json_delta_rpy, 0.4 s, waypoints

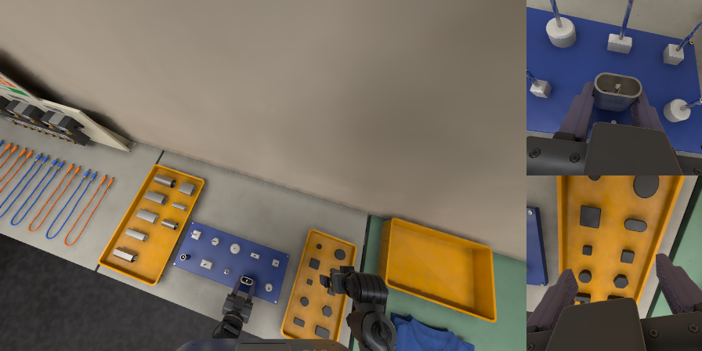R 139 -250 173, 0 0 -100, 0 -100 0, 94. L 116 65 53, 75 -25 -61, -31 -95 0, 45. Base. Head 0 69. Camera 216 0 940, 36 0 -93, 0 -100 0

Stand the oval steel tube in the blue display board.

{"left": {"rotation": {"roll": -0.1, "pitch": -0.1, "yaw": 0.1}, "grip": 0.65}}
